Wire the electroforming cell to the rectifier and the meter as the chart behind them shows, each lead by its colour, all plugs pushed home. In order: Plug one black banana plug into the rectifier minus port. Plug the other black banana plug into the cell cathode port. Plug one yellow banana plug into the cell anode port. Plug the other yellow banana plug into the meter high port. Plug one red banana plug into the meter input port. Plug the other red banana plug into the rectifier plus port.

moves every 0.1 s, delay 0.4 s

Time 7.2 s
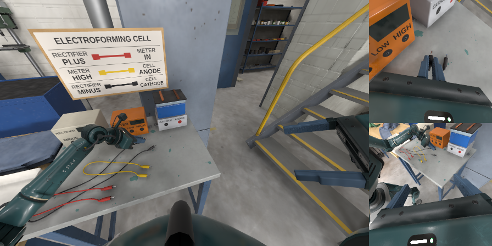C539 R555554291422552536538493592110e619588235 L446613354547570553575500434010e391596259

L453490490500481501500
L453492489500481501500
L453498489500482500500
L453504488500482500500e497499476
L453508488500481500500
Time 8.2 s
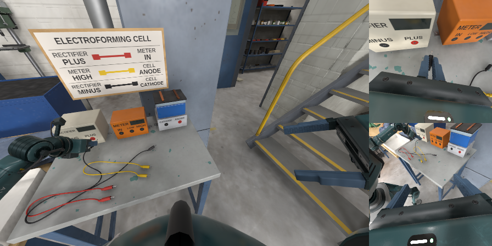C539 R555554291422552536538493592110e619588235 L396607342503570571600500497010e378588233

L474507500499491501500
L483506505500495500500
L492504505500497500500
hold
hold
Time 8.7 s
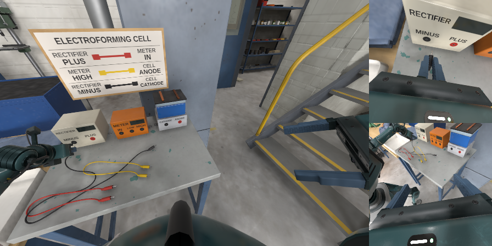C539 R555554291422552536538493592110e619588235 L374611338481570569597500526010e379590226

hold
L499499506
L497499511500501500500
L497499510
L498500506
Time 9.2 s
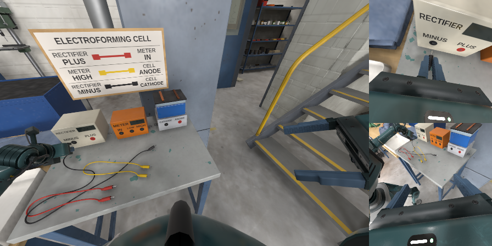C539 R555554291422552536538493592110e619588235 L370613339479570568596500529010e380590228

L499500503
hold
hold
hold
L500500501
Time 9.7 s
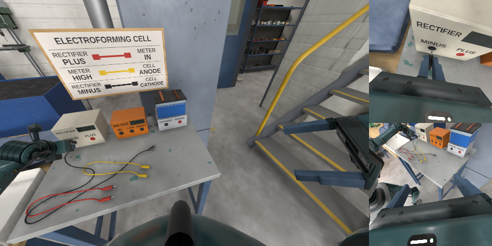C539 R555554291422552536538493592110e619588235 L369613343479570568596500529010e379590232

L499500503
L498500504
L498500505
L498500505
L498499505
L498499506
L497499507
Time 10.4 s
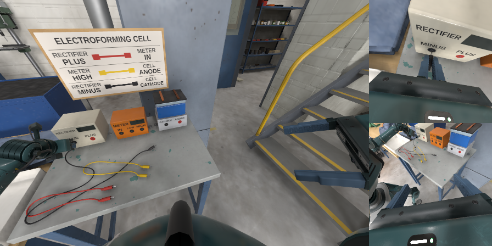C539 R555554291422552536538493592110e619588235 L369612344479570568596500529010e379590233

L497498507
L497498508501500500500
L496498509
L496498510
L497498508
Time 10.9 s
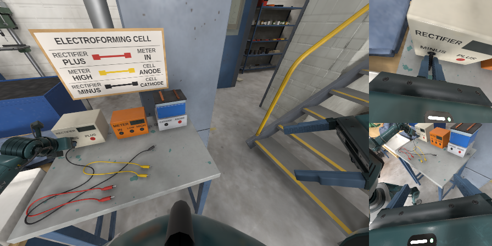C539 R555554291422552536538493592110e619588235 L368612347480571568596500529010e379589236

L499500500501500500500
L499499500
hold
hold
hold
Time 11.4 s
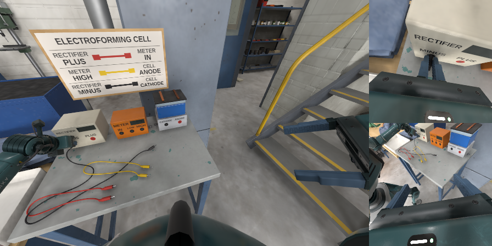C539 R555554291422552536538493592110e619588235 L367612348480572567596500529010e379589238

hold
L499499500502500501500
L500499499
L500499498
hold
hold
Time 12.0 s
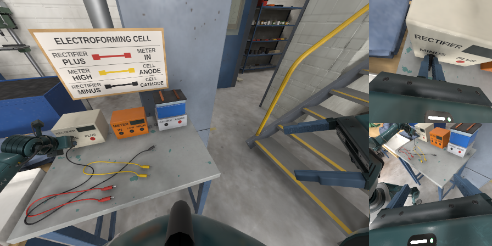C539 R555554291422552536538493592110e619588235 L367612348480571567596500528010e379589237

L500499500
hold
hold
hold
L500500500
hold
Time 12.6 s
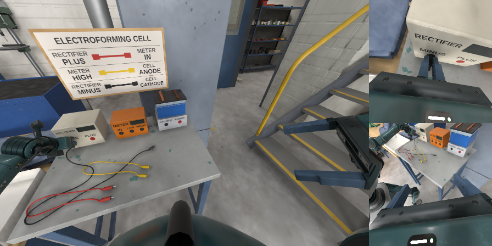C539 R555554291422552536538493592110e619588234 L368612348480570568596500528010e379589236

hold
hold
L500500500500500500518
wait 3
L501498498
L503491491
L509484484500502500500
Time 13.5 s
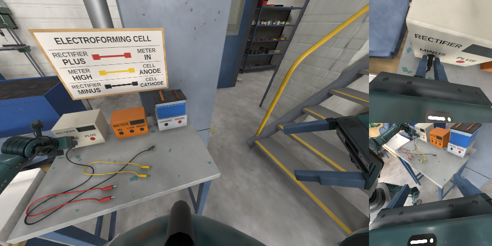C539 R555554291422552536538493592110e619588235 L367612348480570568596500528023e379589236

L522481483498507500500
L534482486497511500500
L543488494496515500500
L547493499495518500500
L548495502495518500500
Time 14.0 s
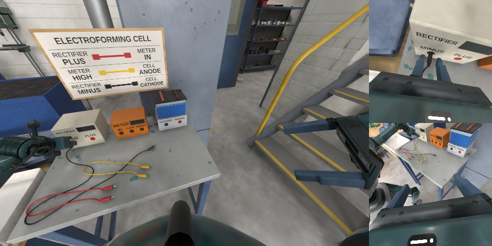C539 R555554291422552536538493592110e619588235 L371608343482570569597500526028e377587232

L547496502495518499500
L547496501495518499500
L548496501496519499500
L548499501499519499500
L549503501501518498500
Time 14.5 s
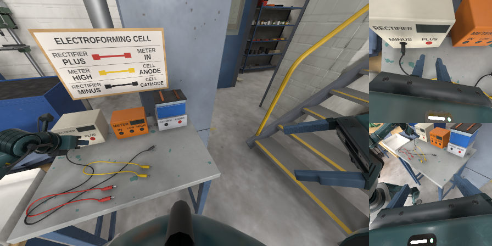C539 R555554291422552536538493592110e619588235 L394603340501576565600502497028e375583236

L548506501503518498500
L548507502504518497500e513516511
L547507502504518497500e515517511
L547507501504518497500e515516512
L545508500504517497500
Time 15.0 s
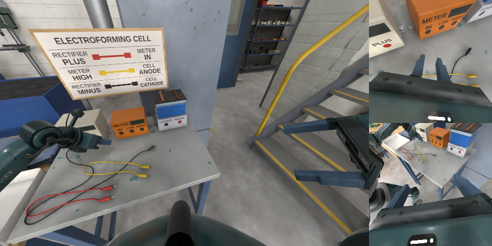C539 R555554291422552536538493592110e619588235 L418602340521578559594500466028e376584243

L541510500504515497500
L530513500503511498500
L519515500502507499500
L508510500
L502503500
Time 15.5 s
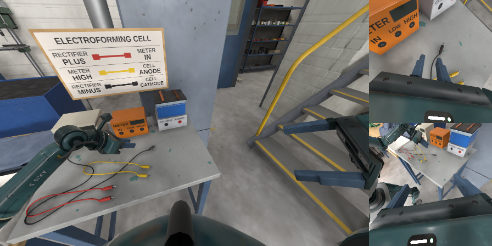C539 R555554291422552536538493592110e619588235 L443606341544573553578499437028e384592250

hold
hold
L505505505500501500500
L511511510500502500500
L514514513
L513515513500501500500
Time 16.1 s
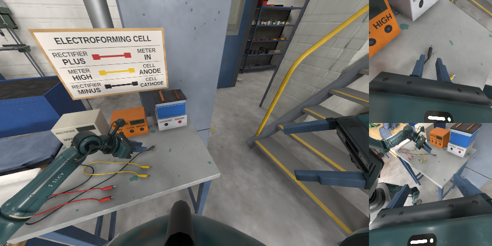C539 R555554291422552536538493592110e619588235 L453612341551570550570500428028e388596252

L510514510
L507511507
L503507504
L501504501
hold
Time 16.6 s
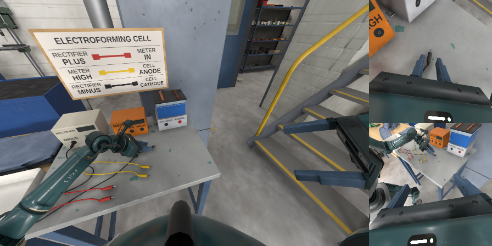C539 R555554291422552536538493592110e619588235 L458618346552570549568500427028e394599257

L500502500
L500501500500500500472
hold
hold
hold
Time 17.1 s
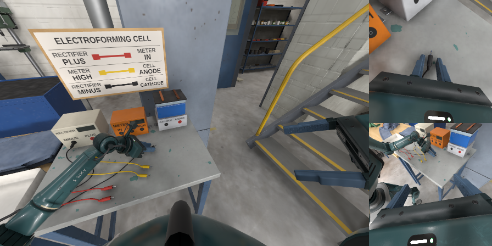C539 R555554291422552536538493592110e619588235 L459621348552570549568500427028e395600257

hold
hold
hold
hold
L501489501500499500500
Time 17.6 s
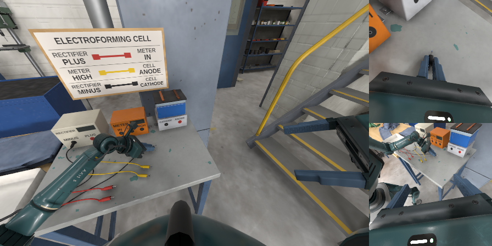C539 R555554291422552536538493592110e619588235 L459621348552570549568500427011e395600257

L502480503500497500500
L506480507500491500500
L510485510500485500500
L511488512500482500500
L511491512500482500500
L511492513500482500500
L511492512500482501500
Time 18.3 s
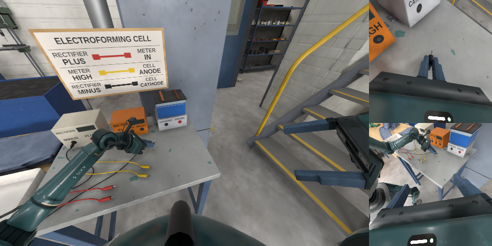C539 R555554291422552536538493592110e619588235 L461614350547570553575500434011e398601261

L511494512500482501500
L511494512500482500500e523500517
L512497511500482500500e502483527
L513500511500482500500e485463538
L510503511500481500500e486455541
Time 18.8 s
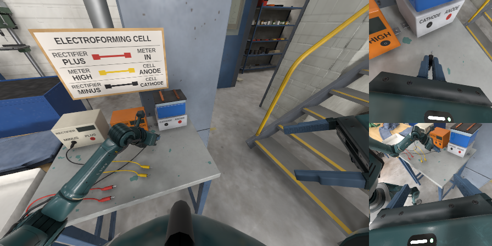C539 R555554291422552536538493592110e619588235 L467609356527570566593500463011e412605269

L509504511500481499500e499460538
L510505510500482499500e511469532
L510504510499483500500e520477526
L509503509500484500500e524484520
L507503509500486500500e523489515
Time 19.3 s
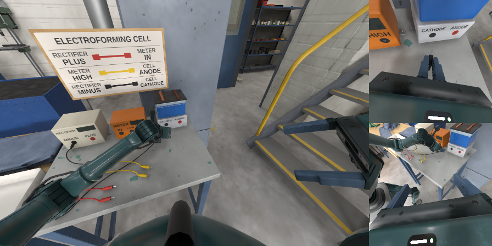C539 R555554291422552536538493592110e619588234 L473609362505570571600500493011e410592283

L504504511500491500500e516490511
L501504512500495500500e509489509
L500503508500497499500e504492505
hold
L500500500
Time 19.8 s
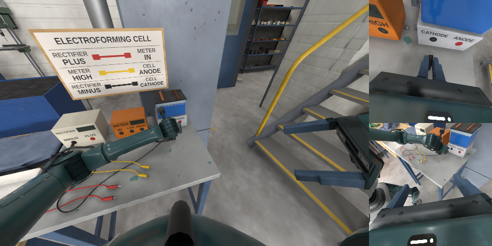C539 R555554291422552536538493592110e619588235 L477611368482570569597500524011e420580296

hold
hold
L498501505e500495503
L495502511500500501500e499488506
L495502512e499488506
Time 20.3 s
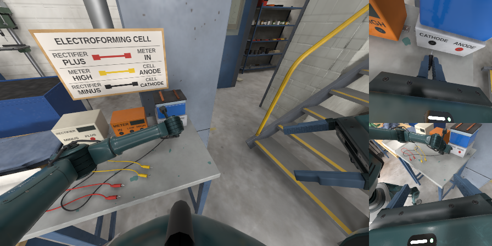C539 R555555291422552536538493592110e619588234 L477612371479570568595499530011e423577299

L497501508e500491504
Le500495502
hold
L500500500
hold
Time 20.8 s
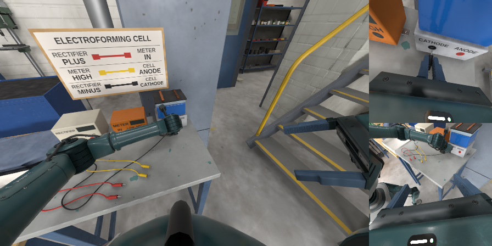C539 R555554291422552536538493592110e619588235 L476613375478570568595500530011e422573300

hold
L499500502
L498500504e499494502
L499500505e500490504
L498500505e500492503
L499500505e501493503
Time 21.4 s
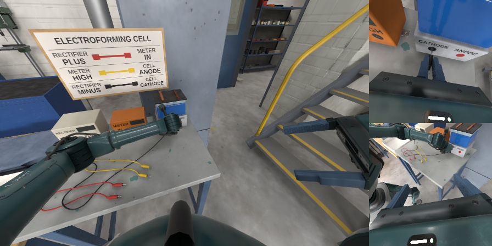C539 R555554291422552536538493592110e619588235 L475613376479570568595500530011e422572301

L498499506e500492503
L497499506e500492503
L497499508e500493502
L497499507e501495502
L496498509
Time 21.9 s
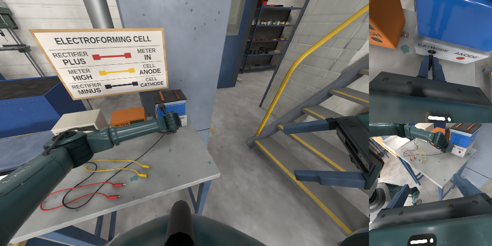C539 R555554291422552536538493592110e619588235 L475613378478570568595501530011e422569303

L495498510
L495499512
hold
hold
hold
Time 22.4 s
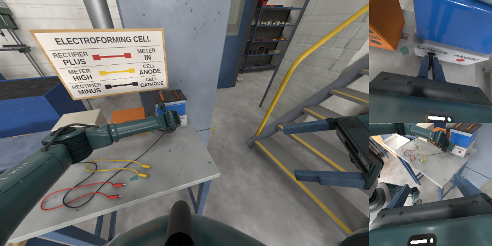C539 R555554291422552536538493592110e619588235 L474613380479571567596501529011e422566304

L497499505
L499500502
L499500500
L500500499
hold
L500500499
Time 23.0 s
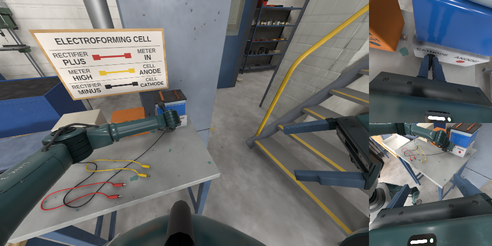C539 R555554291422552536538493592110e619588235 L474613380479571567596500530011e423566304

hold
hold
hold
L500500499500500500517
hold
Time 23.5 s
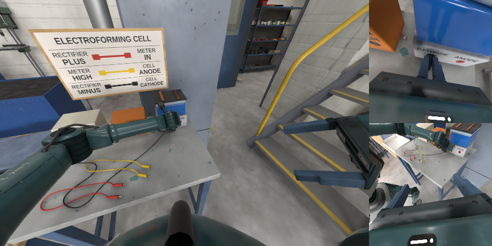C539 R555554291422552536538493592110e619588234 L474613380479570568596500530011e422566303

hold
hold
hold
hold
L501497497
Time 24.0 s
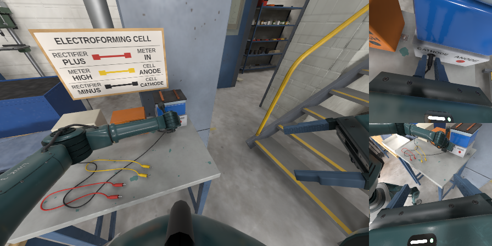C539 R555554291422552536538493592110e619588235 L474613380479570568596500530025e422566303

L503490490
L504484483499502500500
L502482479498508500500
L498484478498514501500
L494490481498517501500
L493495485497519500500
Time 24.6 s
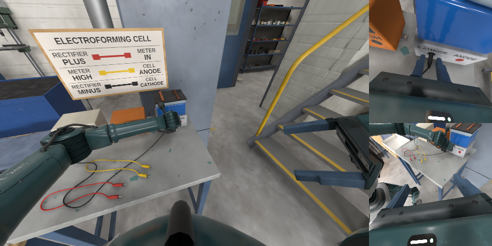C539 R555554291422552536538493592110e619588234 L474611378479570568596500530028e422565303

L493497487497519500500
L493497486497519501500
L492497485497519501500
L492497486497519500500
L492497486497519500500
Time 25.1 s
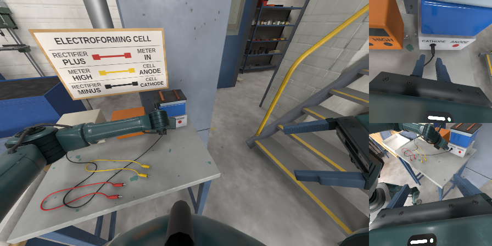C539 R555554291422552536538493592110e619588235 L473605367496572569600502504028e407561299

L492497485497519501500e477487484
L492497485497519501500
L492497485497519500500
L492498484497519500500
L491499484497519500500
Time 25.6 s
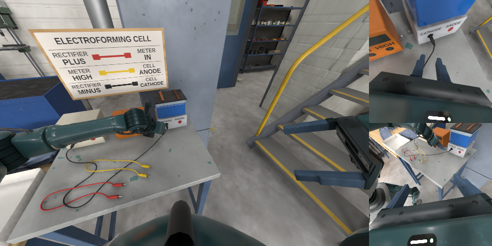C539 R555554291422552536538493592110e619588234 L469603359519576562595502469028e393558290

L491500484498519500500
L492502485500519499500
L492504485500519498500
L491505484500519498500
L491504484501519498500
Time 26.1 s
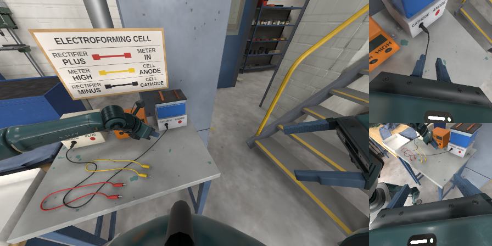C539 R555554291422552536538493592110e619588235 L464601349540579546576500435028e381552280

L492504484501519497500
L491504484501519497500
L491505483501520498500
L491504483501520498500
L491505483501519498500
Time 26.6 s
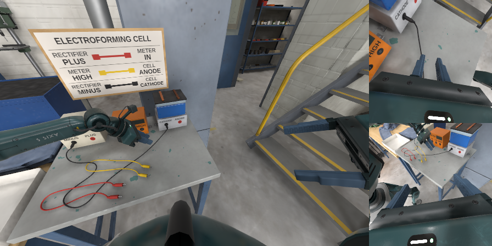C539 R555554291422552536538493592110e619588235 L460603342555578531552498414028e376553273

L490505483501519497500
L490505483501519497500
L491505484501519498500
L492507485501517498500
L493512489500513499500
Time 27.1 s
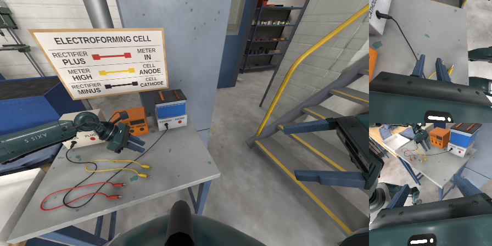C539 R555554291422552536538493592110e619588235 L454606332567574509515498401028e373556267

L495514493500508499500
L498509496
L499503499500501500500
hold
hold
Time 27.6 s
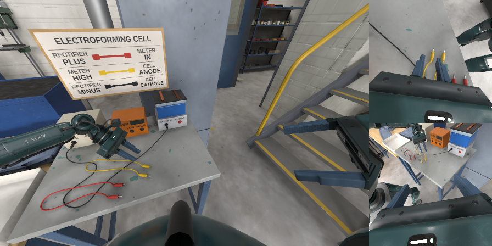C539 R555554291422552536538493592110e619588235 L450609325570571490487500401028e374558267

L507506498e501500502
L513511497e503501505
L517515496500501501500
L517516496
L514514497
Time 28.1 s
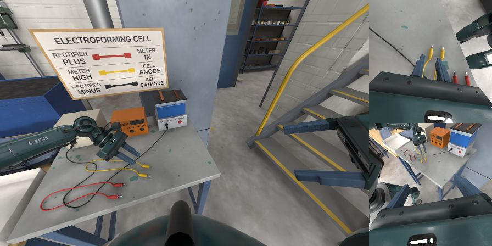C539 R555554291422552536538493592110e619588235 L449612324570571488483500401028e374559267

L509511498
L505508499
L501505500
L500503500
L500503500
